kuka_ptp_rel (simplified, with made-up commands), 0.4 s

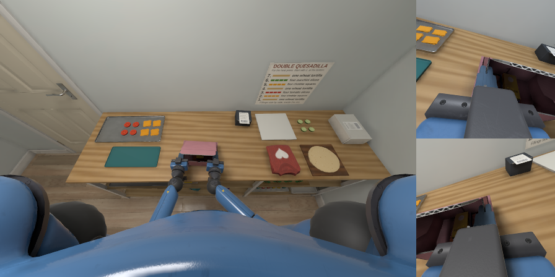R joints -43 -11 88 -79 -46 96, 490 -48 128, 95 -8 -29, -10 -99 -7, 2. L joints -14 -20 96 -77 -13 85, 499 161 130, 96 -2 -29, 0 -100 6, 2. Torso joints 797. Base. Head 0 57. Camera 100 0 909, 54 0 -84, 0 -100 0

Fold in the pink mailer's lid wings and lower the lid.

R: PTP_REL {A1 -1.52, A2 1.13, A3 -7.87, A4 -13.68, A5 -1.84, A6 14.77}
R: GRIP(0.3)
L: PTP_REL {A1 -0.59, A2 0.94, A3 -7.73, A4 -46.00, A5 -3.81, A6 46.44}
L: GRIP(0.2)
